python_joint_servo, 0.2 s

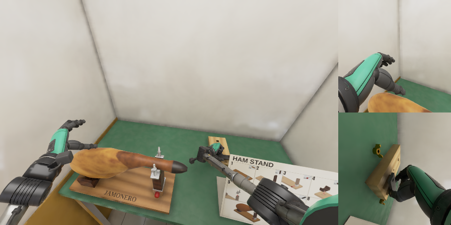R joints 27 21 -37 49 -29 -68 43, 494 -432 59, -27 -72 -64, 94 -34 -1, 13, tips 15 27 124, 15 66 125, 7 44 67, -9 40 59, -21 39 53. L joints -13 30 -2 130 -3 -31 67, 492 210 389, 71 -42 -57, -71 -41 -58, 93, tips 15 7 124, 21 -100 125, 4 -101 126, -12 -101 122, -27 -99 105. Torso joints 448. Base. Head -12 36. Camera 87 -18 743, 79 -17 -59, -21 -98 0
right.servo_j([0.475, 0.368, -0.654, 0.854, -0.507, -1.182, 0.745])
right.gripper.move(0.013)
right.move_thumb(0.015, 0.027, 0.124)
right.move_index(0.015, 0.066, 0.125)
right.move_middle(0.007, 0.044, 0.067)
right.move_ring(-0.009, 0.040, 0.059)
right.move_little(-0.021, 0.039, 0.053)
left.servo_j([-0.229, 0.515, -0.043, 2.268, -0.053, -0.548, 1.168])
left.gripper.move(0.093)
left.move_thumb(0.015, 0.007, 0.124)
left.move_index(0.021, -0.100, 0.125)
left.move_middle(0.004, -0.101, 0.126)
left.move_ring(-0.012, -0.101, 0.122)
left.move_little(-0.027, -0.099, 0.105)
torso.move(0.448)
base.move(0.000, 0.000, 0.000)
head.move(-0.211, 0.627)

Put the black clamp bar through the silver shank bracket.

right.servo_j([0.455, 0.436, -0.663, 1.018, -0.441, -1.266, 0.667])
right.gripper.move(0.000)
right.move_thumb(0.017, 0.052, 0.116)
right.move_index(0.019, 0.043, 0.117)
right.move_middle(0.007, 0.044, 0.065)
right.move_ring(-0.009, 0.040, 0.058)
right.move_little(-0.021, 0.040, 0.052)
left.servo_j([-0.230, 0.516, -0.042, 2.269, -0.052, -0.548, 1.168])
left.move_ring(-0.013, -0.102, 0.122)
left.move_little(-0.028, -0.101, 0.104)
head.move(-0.208, 0.624)
